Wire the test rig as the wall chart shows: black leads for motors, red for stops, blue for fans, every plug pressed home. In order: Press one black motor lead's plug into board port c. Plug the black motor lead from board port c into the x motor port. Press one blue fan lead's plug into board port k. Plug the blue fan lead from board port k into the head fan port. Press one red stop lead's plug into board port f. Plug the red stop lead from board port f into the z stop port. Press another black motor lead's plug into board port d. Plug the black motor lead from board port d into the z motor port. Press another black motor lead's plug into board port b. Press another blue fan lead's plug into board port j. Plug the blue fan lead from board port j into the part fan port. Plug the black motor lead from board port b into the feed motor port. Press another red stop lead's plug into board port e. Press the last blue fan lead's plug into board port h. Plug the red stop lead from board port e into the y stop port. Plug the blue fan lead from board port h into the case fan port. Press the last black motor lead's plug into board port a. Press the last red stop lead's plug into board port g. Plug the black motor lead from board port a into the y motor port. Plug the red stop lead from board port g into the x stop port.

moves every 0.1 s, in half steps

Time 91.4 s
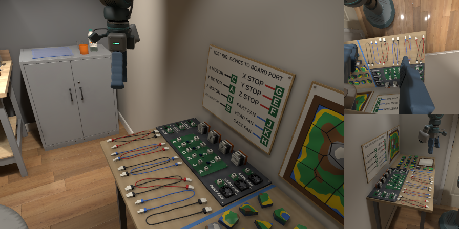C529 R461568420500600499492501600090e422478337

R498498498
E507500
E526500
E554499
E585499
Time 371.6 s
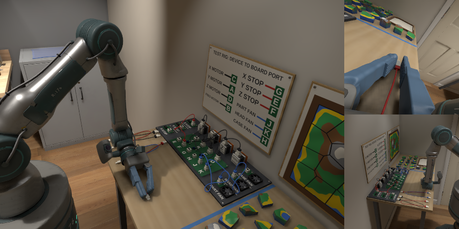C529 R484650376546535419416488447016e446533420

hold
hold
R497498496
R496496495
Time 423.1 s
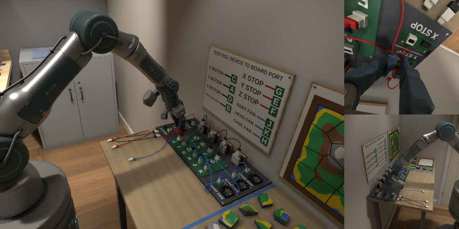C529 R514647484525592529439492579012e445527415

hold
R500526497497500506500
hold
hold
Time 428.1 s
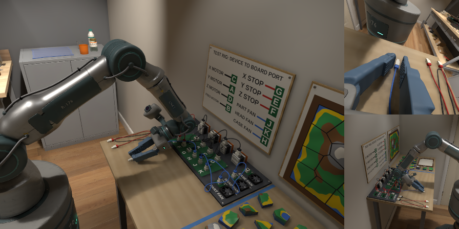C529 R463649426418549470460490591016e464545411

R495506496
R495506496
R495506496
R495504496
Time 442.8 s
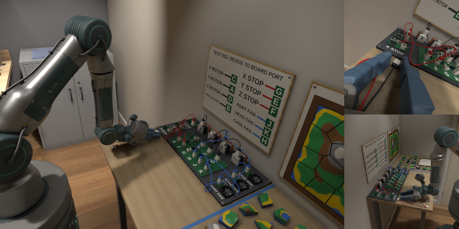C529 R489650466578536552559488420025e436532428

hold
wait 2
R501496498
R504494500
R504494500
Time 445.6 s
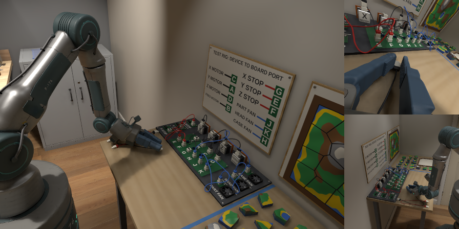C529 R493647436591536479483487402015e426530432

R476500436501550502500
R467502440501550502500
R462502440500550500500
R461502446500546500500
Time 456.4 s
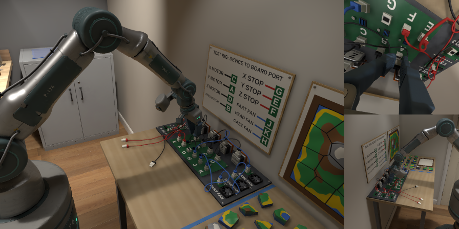C529 R530642461526594522439498579015e450523403

hold
R500500497
hold
hold
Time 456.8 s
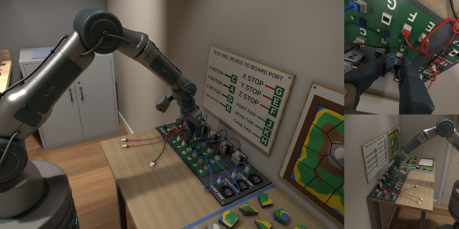C529 R530642461526594522439498579015e451524403

hold
R498502499504502498500
R498506499507504498500
R497508497
R498506499
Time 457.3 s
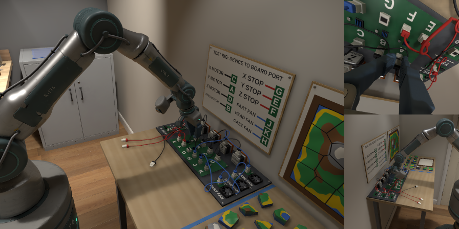C529 R530644461527593524440497580015e451524403

R498506499
R498504499
R498502499
R498504499
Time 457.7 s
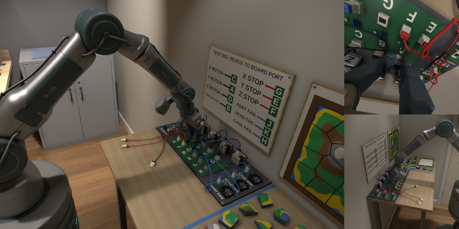C529 R530645461527593524440497580015e451525404

R498506499
R500506497
hold
hold
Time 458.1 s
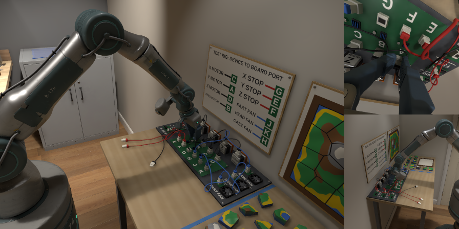C529 R530646461527593524440497580015e452525404

R500512497
R500518497499500502500
R500524497497500503500
R500524497
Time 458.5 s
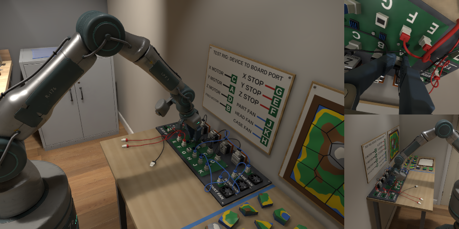C529 R530647461527593524440497580015e452526404

R498526499499500504500
R498528499
R498528499496500505500
hold
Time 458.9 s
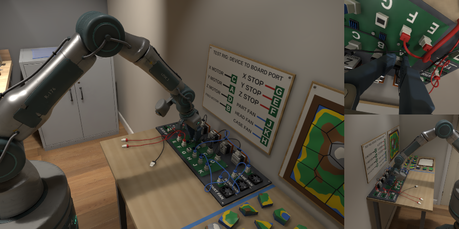C529 R530647461527593524440497580015e453526404

hold
R497512497499500504500
R497498497
R497494497499500502500
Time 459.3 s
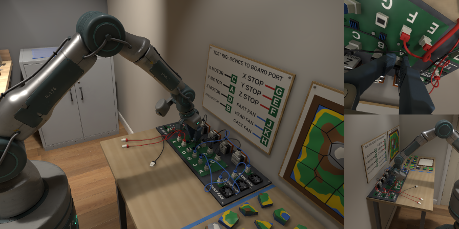C529 R530647461527593524440497580015e452526404

R497492497500500500510
R497492497501500498506
hold
R498494496500500500500
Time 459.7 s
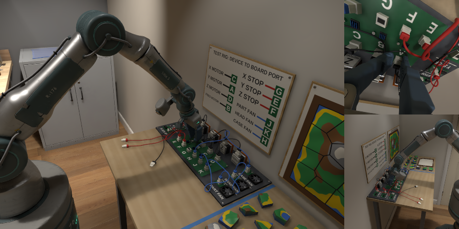C529 R530647461526594523440497580021e452525404

R498496499
R497494500
R494490501
R494476498
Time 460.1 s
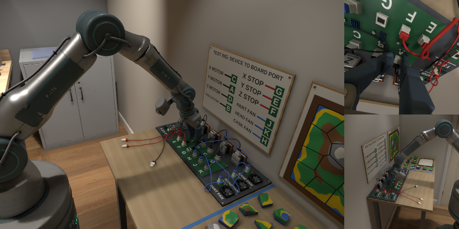C529 R530646461526594523440497580021e452525404

R491458492500500503500
R483432489496502515500
R476416485490504531500
R466414487484508547500
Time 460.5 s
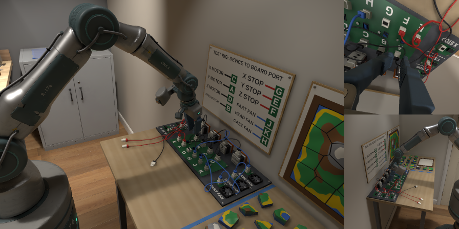C529 R527634460517597520442494581021e449521401

R454424485480510558508
R437446486478510563500
R421466485479508567500
R402492483478508567500
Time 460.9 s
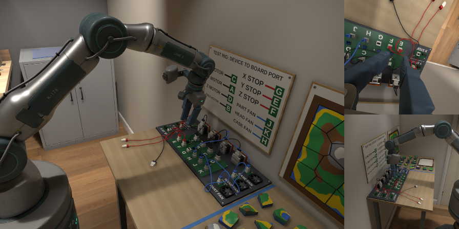C529 R515623457476597506453483587029e455528404

R387510482478510567500
R373526483478510563500
R366534483480508561500
R364540482482506555500
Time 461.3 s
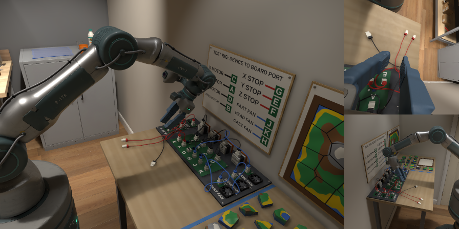C529 R491627454438578495468480592029e460536408

R367544480483506549500
R378546480486506543500
R389546482487506539500
R408542485491506532500
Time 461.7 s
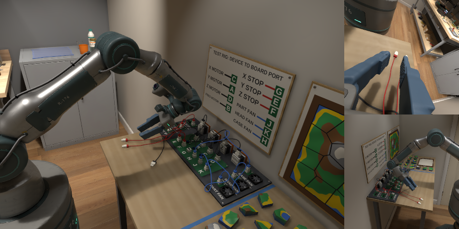C529 R467636450417555492478481596029e460541412

R426536488492504524500
R450532490496502514500
R468528494
R484518494500500502500
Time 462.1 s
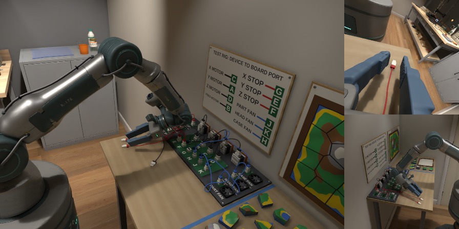C529 R455643449411545492482482597029e461545415

R492510496
R496504498
hold
hold
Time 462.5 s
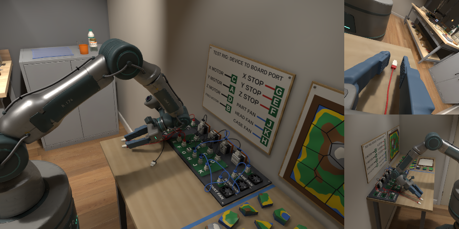C529 R454645448411544491482482597029e462546415

R498498498
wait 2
R498500496500500498490
R496504494500500496500
R494506492502500496500
R492508494502500496500
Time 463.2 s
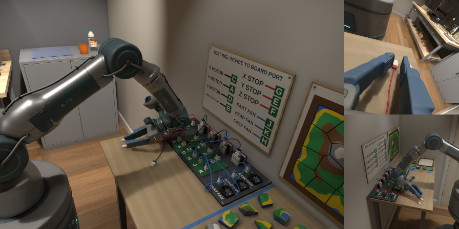C529 R454646448412546492482482597019e461545415

R494508496
R494508498
R492508496
R492506496
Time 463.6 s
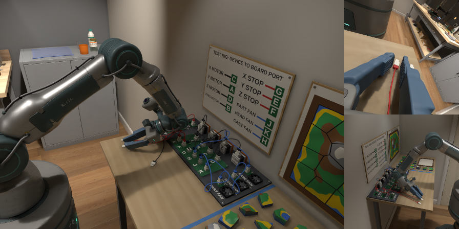C529 R453648447412547492481482597019e461545416

R494506498
R494506498
R494504498
R494504498
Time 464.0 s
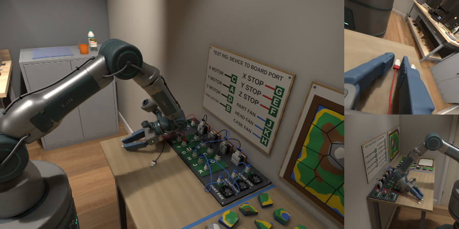C529 R452650447412547492481482597019e461546416

R496504498
R498498498
hold
hold
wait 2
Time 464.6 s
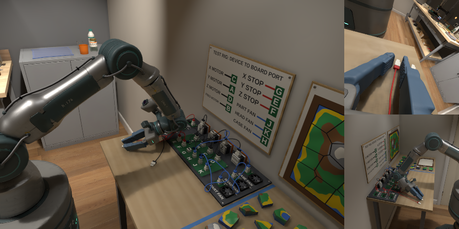C529 R452650447412547492481482597019e461546416

hold
R498498498500500500481
hold
hold
R498498498
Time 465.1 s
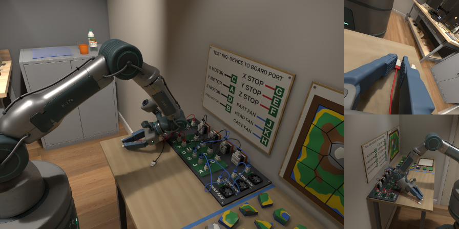C529 R452650447412547492481482597012e461546416

hold
hold
R500488496
R504476490502500496500
R516464476506498486500
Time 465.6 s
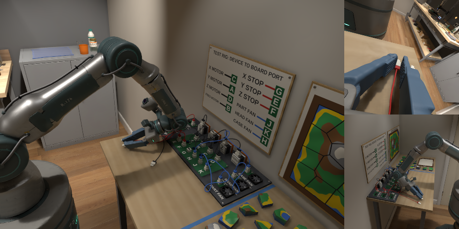C529 R453648446413548492481482596012e461544415

R532458462510496474500
R554456454512494462500
R573460449515492454500
R584464453516492449500
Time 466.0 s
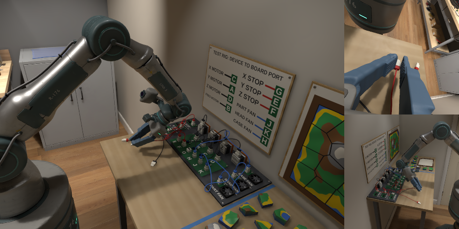C529 R463640438427568494473479594012e455529405

R591468461516492449500
R593472472516492450500
R596474480516492450500
R595476489516492448500
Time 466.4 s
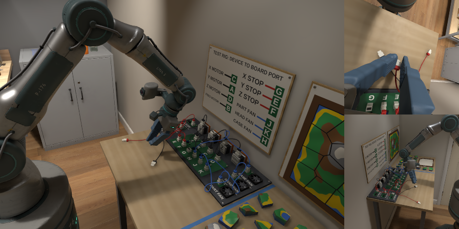C529 R485634432459591502459480589012e448517395

R592478496517492449500
R588482505518492448500
R587486511517494449500
R580490517516494448500
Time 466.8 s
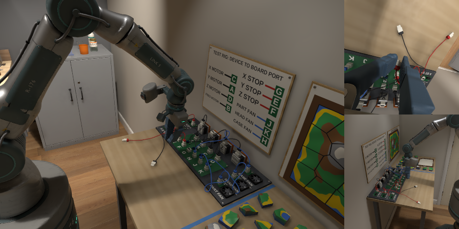C529 R503631433493599512448486584012e441511389

R575496521518494448500
R567504521518494450500
R557514521518494451500
R544522521516494457500
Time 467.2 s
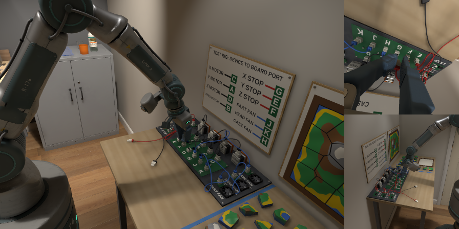C529 R517633438525594524440495580012e438509388

R529530515512496465500
R516534506507498480500
R507536501
R501526498501500498500
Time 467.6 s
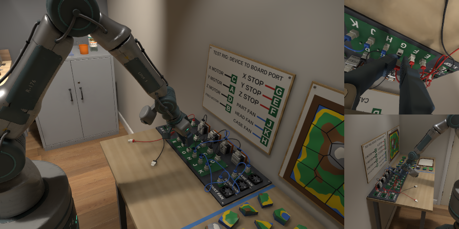C529 R520640439536589529439500579012e441511390

R500514500501500498500
R497506498
R497504498
R498502499
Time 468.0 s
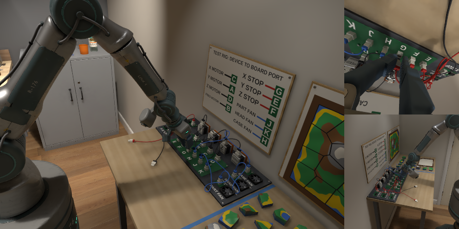C529 R520642439537588529439500579012e443512391

R498502499
hold
hold
hold
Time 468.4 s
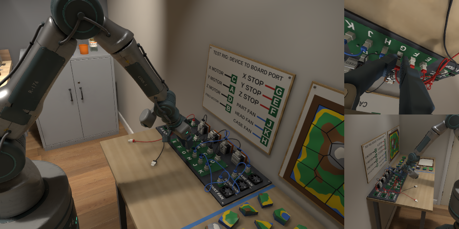C529 R520643439537588529439500579012e443512391

R497500498504498501500
R498502499507496501500
R500504497508494499500
R500504497508494496500
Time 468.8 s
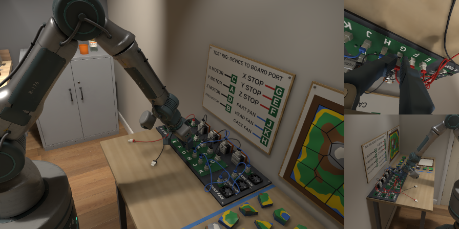C529 R520644439536587534436496577012e444513390

R497504497
R499504499
R499504499
R499506499
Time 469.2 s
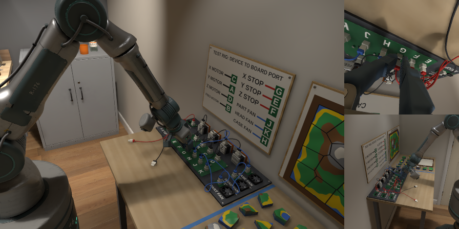C529 R520645439536586535436496576012e445514390

R497506497
R499504499
R499506499
R499506499
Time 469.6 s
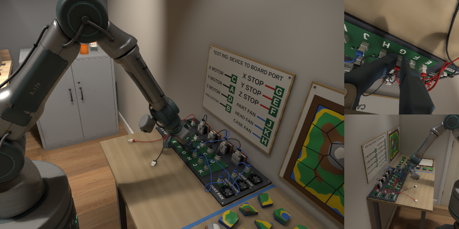C529 R520646439536586535436496576012e446514390

hold
hold
R499512499
R499518499499500501500
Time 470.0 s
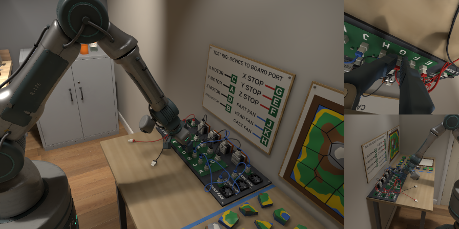C529 R520647439537586535436496576012e446515391

R499524499497500503500
R499526499
R499526499499500504500
R499528499
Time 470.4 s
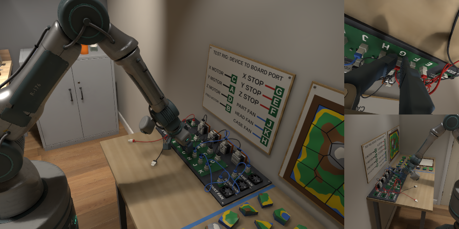C529 R520648439536586536436496576012e448515391

R499528499496500504500
hold
hold
hold
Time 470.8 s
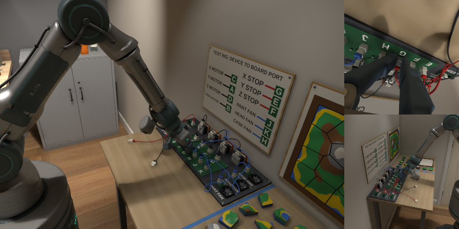C529 R520648439536586535436496576012e448516391

R499512499497500503500
R497498497
R497494497499500501500
R499492499500500500510
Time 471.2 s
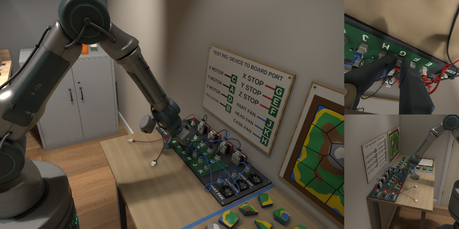C529 R520648439535587534436496576012e447515391

R499492499501500499506
hold
hold
hold
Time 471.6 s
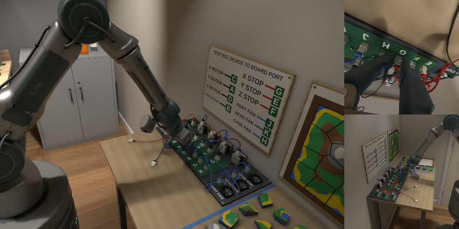C529 R520647439535587535435496576018e447515390

R496496499
R494490500
R491476495
R488462492499500501500
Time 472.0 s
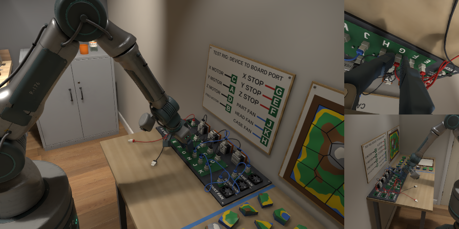C529 R519644439535587535435496576018e445513390

R487458491496498504500
R488464492492496506500
R490470490488494507500
R491470489487494507500
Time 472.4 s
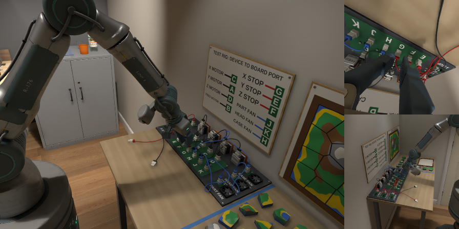C529 R518637438531590530433498574018e440510388

R491470489487496507500
R491468489487496510500
R483458489475490518500
R477442483460482528511
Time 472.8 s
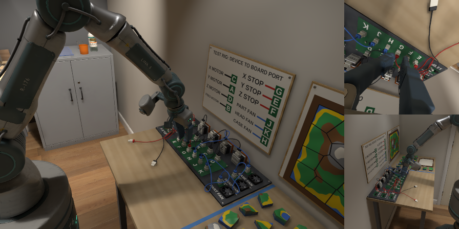C529 R515630436520596519429501570018e437508387

R472442480447476534500
R470454479444476537500
R469472484443476539500
R465484483443476541500
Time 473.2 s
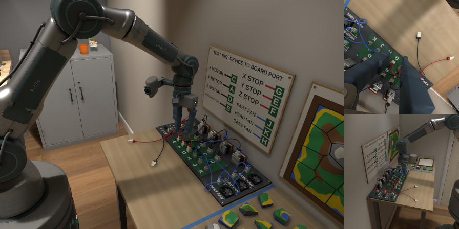C529 R510621432494598481417506556029e442513395

R459498483444474540500
R453508483443474540500
R446522480443474539500
R440534477443476539500
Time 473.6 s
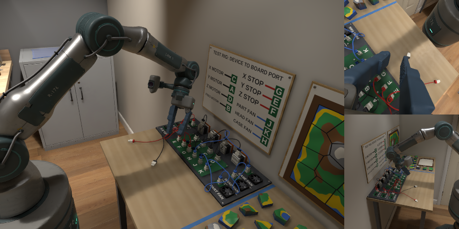C529 R502623429478582447409502541029e450527410

R436548473446476538500
R437560472448478536500
R444566475456482531500
R455566479467486524500
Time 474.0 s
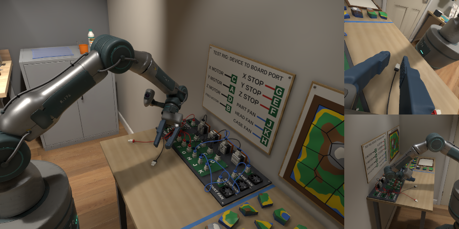C529 R489636424472548417404490527029e454544423

R468556485480490514500
R481544490
R492528495499500503500
R496514495
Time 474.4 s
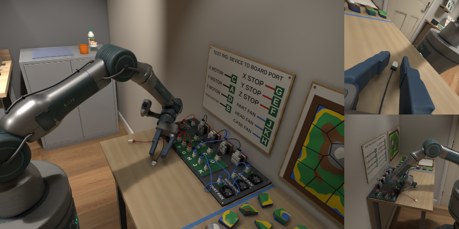C529 R486644422472541413404487524029e455553428

R496506495
hold
hold
R499498498
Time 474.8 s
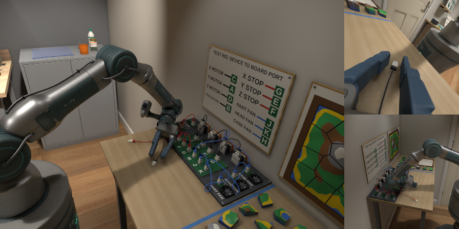C529 R486645422472541413404487525029e455553428

hold
hold
R497498499500500500494
R499500498499502498500
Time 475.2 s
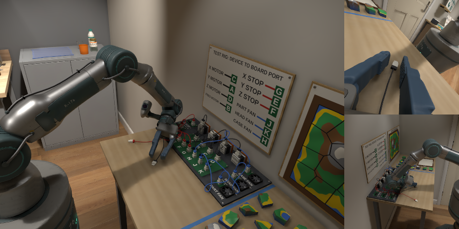C529 R486645422472541413404487525025e455553428

R499506496
R499508496497504497500
R499508496
R498508494499502498500
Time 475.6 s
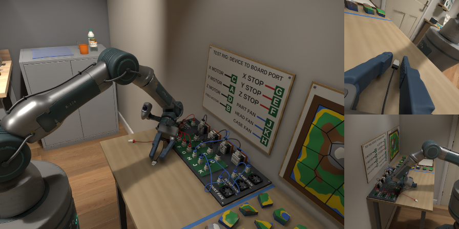C529 R486647422471540413404489527023e456556429

R496508491
R496508491
R497508493
R497506493
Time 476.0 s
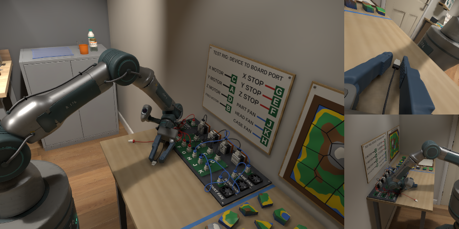C529 R486650420471540413404489527023e457556429

R495504493
R495504493
R496504495
R497498499
hold
